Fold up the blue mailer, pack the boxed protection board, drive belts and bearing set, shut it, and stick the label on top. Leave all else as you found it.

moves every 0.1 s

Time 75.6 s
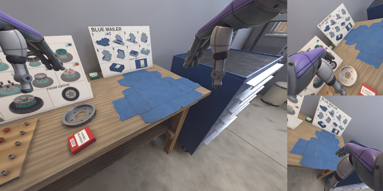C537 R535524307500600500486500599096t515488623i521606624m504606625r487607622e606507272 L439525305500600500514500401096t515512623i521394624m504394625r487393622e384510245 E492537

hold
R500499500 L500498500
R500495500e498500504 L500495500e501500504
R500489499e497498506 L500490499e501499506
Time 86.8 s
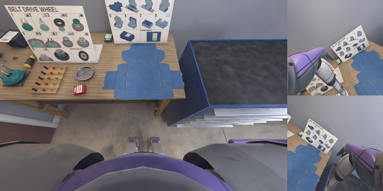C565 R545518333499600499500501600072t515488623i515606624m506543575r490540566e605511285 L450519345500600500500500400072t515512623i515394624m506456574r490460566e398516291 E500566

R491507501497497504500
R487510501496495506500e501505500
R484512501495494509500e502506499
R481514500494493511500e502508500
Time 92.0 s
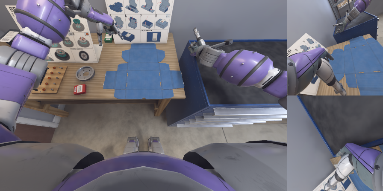C565 R573592382475485596533592523068t515490624i515602625m506544574r490540566e609555271 L458584366505600493408501460072t515512623i515394624m506456574r490460566e413556295 E500566

L502551501507511495500e508523492
R502507500 L501543499506509496500
L501537497504506497500
L501527498503504498500
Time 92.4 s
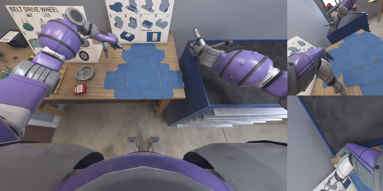C565 R573592382475485596533591523068t515490624i515602625m506544574r490540566e609555271 L459606366513599501404512476072t515512623i515394624m506456574r490460566e417564292 E500566

Ri500524488 L501519499502503499500
L501509500
hold
Ri500524487
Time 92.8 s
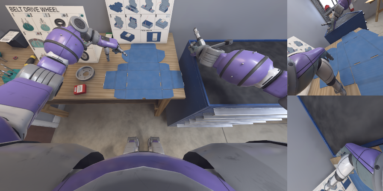C565 R573592382475485596533591523068t515490624i515602625m506544574r490540566e609555271 L459611366514599503403514479072t515512623i515394624m506456574r490460566e417566291 E500566

L501501502500500500500
hold
Ri500522488
R501496500500500500500t500498499i500524486 Lt500498501i500502501
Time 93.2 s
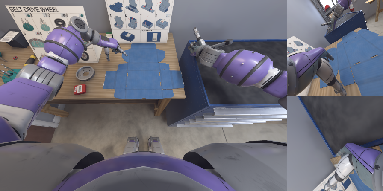C565 R573592383475485596533591523068t515490624i515603625m506544574r490540566e609555271 L459611366514599503403514479072t515512623i515394624m506456574r490460566e418566291 E500566

R497475500501499500500 L501500501t500492502i500508502m500500499r500500499
R493467499501502503500t500499500i500519489 Lt500496501i500504501m500501500r501500500
R490475498499506508500i500493504 Lt500491503i500507502m500500499r500500499
R490492498496510512500t500502501i500483509 Lt500499500i500497499m500500501r500500501
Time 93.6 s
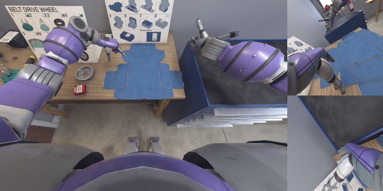C565 R570582381482485597528594520077t515489623i515617619m506544574r490540566e611552271 L459611366514599503403514479059t515504625i515405627m506457574r490460565e417566291 E500566

R491497499496511514500i500484508 Lt500497501i500499500m500499500r500501500
R491499499496512514500t500499500i500492504 Lt500491501i500508501m500500498r500500498
R491500498495512513500t500506501i500490503m500500499r500500499 Lt500499499i500498499m500501500r501500500
R490500497495512514500t500502501i500498501m501500500r499500500 Li500497498m500500501r500500501
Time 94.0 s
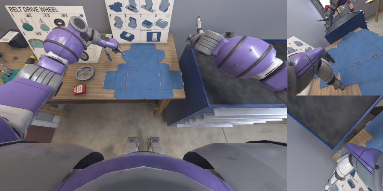C565 R567581381500489599512599511069t515490624i515603624m506544574r490540566e607554275 L459611366514599503403514479051t515498626i516409627m506457573r490460565e417566290 E500566

R490501497496512514500t500504501i500495501 Lt500503498i500497498
R491502498496511513500t500507502i500491502m500500498r500500499 Lt500498499i500502499
R491502498495511513500t500501500i500498500m499500500r500500501 Lt500495500i500505500
R492502498495512513500i500499500 Lt500495499i500505498
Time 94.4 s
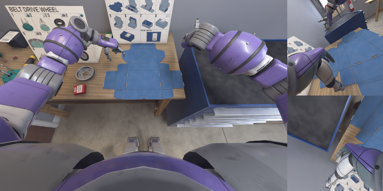C565 R563582379521499598490599503059t515496625i515596626m506544573r490540566e603556279 L459611366514599503403514479051t516498624i516408625m506456575r490460566e417566291 E500566

R491503498495511514500t500504501i500495501m500499500r500500499 Lt500494499i500504500
R490504497494510514500t500501499i500500499m500500501r501500500 Lt500488500i500511501m500500498r500500498
R491504497493511514500t500503500i500497500 Lt499498497i499504494m500501500r500499500
R492505498494510514500t500510501i500491501m500500498r500500498 Lt499499493i499502492r500500501
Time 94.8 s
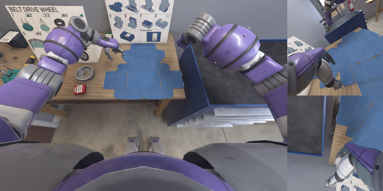C565 R560584378536514592469595498055t516499625i515593626m506544574r491540566e598559283 L459611366514599503403514479038t515490622i515418622m506457574r490460566e417566291 E500566

R492506498494510514500t500500499i500501499m501500500r499500500 Li500498492m500500501r500500501
R493506497494510513500t500499500i500501500 Lt500498492i500501492
R493505498494510513500t500505500i500495500m500500499r500500499 Lt500494494i500503497
R493506498494511514500t500501499i500500499m500500501r500500501 Lt501490498i501509499m500500498r500500498
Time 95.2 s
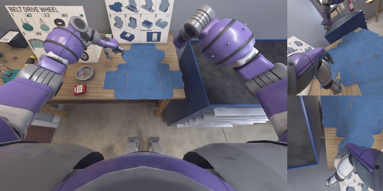C565 R557587377545530584450586496047t515504626i515588627m506543573r490540565e594560285 L459611366514599503403514479034t515487613i515419614m506456574r490460566e417566291 E500566

R493506498494510514500t500504500i500496500m499500500r501500500 Lt500499496i500502497m500500499r500500499
R493506498493509514500t500495499i500504499m500500501r500500501 Lt500499498i500501499
R493507497492509513500t499500500i500498500 Lt501493498i501507498m500500499r500500499
R493508497492509513500t500507500i500493500m500500499r500500499 Lt500501498i500499497m500500501r500500501
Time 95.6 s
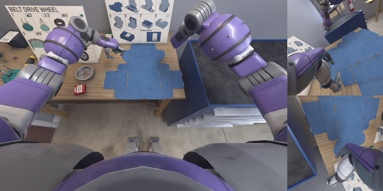C565 R554590375548547574434575496049t515502625i515589626m506543574r490540566e590562288 L459611366514599503403514479028t515483611i516423612m506456573r490460565e417566291 E500566

R493508497492509514500t500502499i500500498m500500501r500500501 Lt500499500i500500499
R494508497492508514500t500502496i500501496 Lt500494498i501505498m500500498r500500498
R494508497492508514500t500501499i500500499m500500501r500500501 Lt500502500i500498500m500500501r500500501
R494509497492508514500t500497500i500500497 Lt500498499i500503498m500500499r500500499
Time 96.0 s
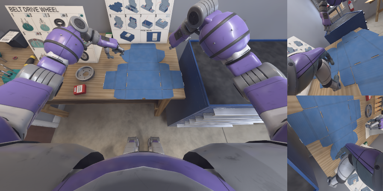C565 R551595373544567559418557498043t515507623i515586623m506543574r490540566e587563289 L459611366514599503403514479025t515481610i516425610m506457573r490460565e417566291 E500566

R494509497492508514500t500500496i500500497 Lt501505497i500496497m500500502r500500502
R494509497492508514500t500505501i500496500m500500499r500500499 Li500497498
R495509498492508514500t500500499i500500497m500501500r500500499 Lm500500501r500500501
R495510498491508514500t500502495i500498494m500501500r499500500
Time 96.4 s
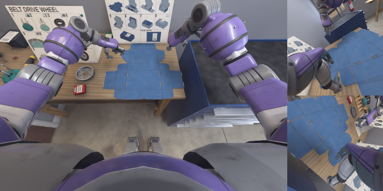C565 R549598372536581547408540502040t515508623i515584621m506544574r490540566e585565289 L459611366514599503403514479029t516484607i516422608m506457574r490460566e417566291 E500566

R494510497490507514500t500504495i500499500m499500500r500500501
R494511497490505515500t500512496i501491501m500499497r500500498
R494511497490505515500t500501495i500498496m500499500r501500500
R494511497490505514500t500500492i500500492
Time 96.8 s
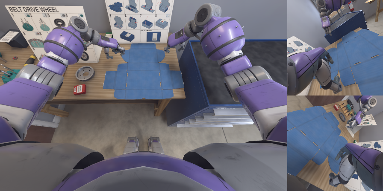C565 R545604369518594529402517507032t516514615i516579616m506543573r490540565e582567289 L459611366514599503403514479030t516484607i516422608m506457574r490460566e417566291 E500566

R494511497490505514500i499503493r500500501
R494511497490505515500t500503499i500497499m500501500
R495511497490505514500t500501497i500499497m500501500
R495512497490505514500t500501499i500499499
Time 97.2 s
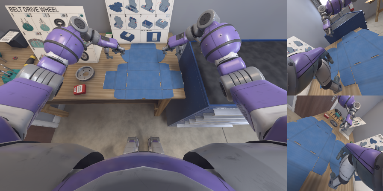C565 R541609368498599513401497513031t516515610i516578611m506544574r490540566e579568290 L459611366514599503403514479030t516484607i516422608m506457574r490460566e417566291 E500566

R494512497490505514500t500505499i501496499m500500498r500500498
R495510498492504511500t500499500i500501500m500499500r500500501
Rt500504500i500496499m500500499r500500499
Rt500508499i501492497m500500497r500500497
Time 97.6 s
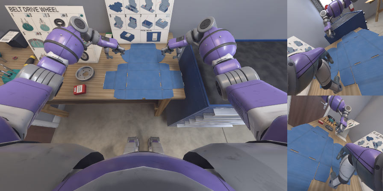C565 R539612366486599505403485519029t516517610i516577610m506543573r490540566e576569291 L459611366514599503403514479030t516484607i516422608m506457574r490460566e417566290 E500566

R500500500500500500500t500499498i500501497m500500501r500500501
Rt500499497i500501497m500500502r500500501
R500500500t500495498i499505499r500500502
R501507500r500500501 L500507500
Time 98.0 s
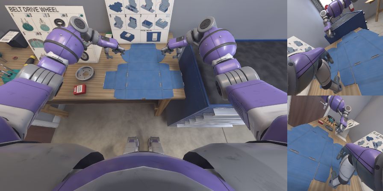C565 R539613367486599505403485518028t516517607i516576607m506544574r490540565e576569291 L459612366514599503403514479030t516484607i516422608m506457574r490460566e417566291 E500566

R501520499 L501520500
R500529499499501500500i500501500 L501530500
R500531499 L501533500
R500530500 L501531500
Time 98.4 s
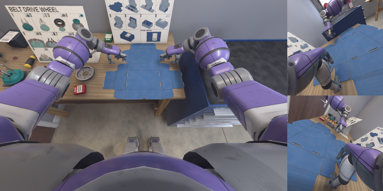C565 R540623366486599504403485520029t516516607i516578607m506544574r490540566e573571291 L459622365514599502403514479030t516484607i516422608m506457574r490460566e421569291 E500566

R500531499499500499500 L501532500
R500526499 L501528499
R500517500 L500520500
R500508500 L499510500
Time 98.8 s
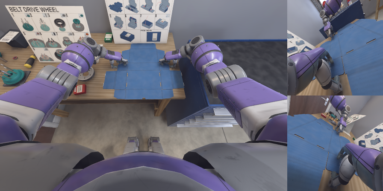C565 R540634366487599503403486520029t516517607i516578607m506544574r490540566e568570294 L459634366514599503403514479029t517483607i516422608m506457574r490460566e427570293 E500566

R500506499t500499500 L500507499t499501500
R500506500
hold
Lt499502501
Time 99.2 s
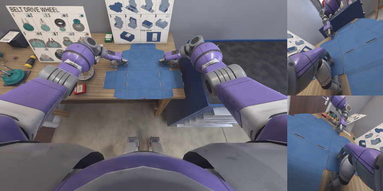C565 R540634367487599503403487520029t515517606i516578607m506544574r490540566e568570295 L459634366513599503403513479029t516483606i516422608m506457574r490460566e427570293 E500566

R498505500 L502506500
R494503500t501498501 L506504501500500499500
R492500500500500503500 L508501501500500498500
R495496501501500505500 L506497501501500495500
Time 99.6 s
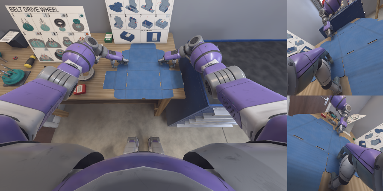C565 R538633366486599503403486520031t515514608i516578607m506544574r490540566e568571293 L461633366513599503403514478032t516486608i516422608m506457574r490460566e427570292 E500566

R497492501501500506500 L503492500501500493500
R497487500501500508500t501501499 L503488500502500492500
R496485499502500509500t501502499 L505485500502500491500t500498499
R494484499502500511500t501503498 L506484499502500489500t500497498
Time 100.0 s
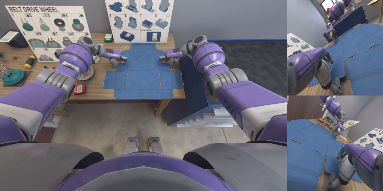C565 R538629366477597505405476519032t516513608i516578607m506544574r490540566e570572292 L461629366523597505405523479033t515487608i516422608m506457574r490460566e425571291 E500566

R492483499502500512500 L509482500503500487500t500496498
R489483499502500513500t501504498 L512482500503501486500t501495498
R484485499502500512500 L516484499502501488500
R479489499t500504498 L521488500t501495498
